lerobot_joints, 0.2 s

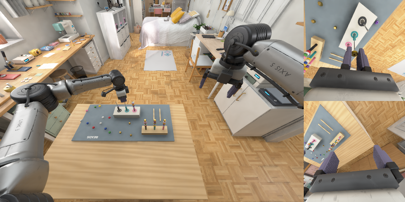R joints 111 5 -97 54 -69 98 -131, 624 -13 431, 0 0 -100, 0 -100 0, 94. L joints 90 66 -98 92 90 -82 -14, 523 457 189, 0 0 -100, 63 78 0, 17. Torso joints 374. Base. Camera 227 41 701, 56 35 -75, 53 -85 0
{"right_j1.pos": 111.5, "right_j2.pos": 4.9, "right_j3.pos": -97.4, "right_j4.pos": 53.8, "right_j5.pos": -69.5, "right_j6.pos": 98.3, "right_j7.pos": -131.0, "right_grip.pos": 100, "left_j1.pos": 90.1, "left_j2.pos": 66.4, "left_j3.pos": -98.2, "left_j4.pos": 91.5, "left_j5.pos": 89.9, "left_j6.pos": -82.0, "left_j7.pos": -14.0, "left_grip.pos": 18, "t1.pos": 374.1, "forward.pos": 0.0, "left.pos": 0.0, "turn_left.pos": 0.0}

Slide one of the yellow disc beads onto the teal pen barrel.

{"right_j1.pos": 111.5, "right_j2.pos": 4.9, "right_j3.pos": -97.4, "right_j4.pos": 53.8, "right_j5.pos": -69.5, "right_j6.pos": 98.3, "right_j7.pos": -131.0, "right_grip.pos": 100, "left_j1.pos": 89.7, "left_j2.pos": 66.2, "left_j3.pos": -98.3, "left_j4.pos": 91.4, "left_j5.pos": 89.7, "left_j6.pos": -81.6, "left_j7.pos": -13.9, "left_grip.pos": 13, "t1.pos": 374.1, "forward.pos": 0.1, "left.pos": -0.1, "turn_left.pos": 0.0}
